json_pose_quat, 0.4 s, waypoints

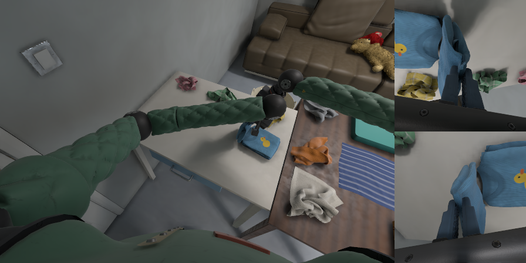R 747 -228 938, 10 35 -93, -50 -79 -35, 8. L 673 -183 935, 41 16 -90, 44 83 35, 7. Base. Head 6 53. Camera 138 2 1560, 59 6 -81, 10 -100 0
{"right": {"position": [0.747, -0.228, 0.938], "rotation": [0.185, -0.947, 0.263, 0.001], "gripper": 0.008}, "left": {"position": [0.673, -0.183, 0.935], "rotation": [0.182, 0.259, 0.939, 0.136], "gripper": 0.007}, "base": [0.000, 0.000, 0.000], "head": [0.098, 0.929]}

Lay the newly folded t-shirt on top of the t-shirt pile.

{"right": {"position": [0.685, -0.331, 0.863], "rotation": [0.324, -0.911, 0.253, -0.029], "gripper": 0.006}, "left": {"position": [0.611, -0.285, 0.863], "rotation": [0.208, 0.250, 0.905, 0.273], "gripper": 0.004}}
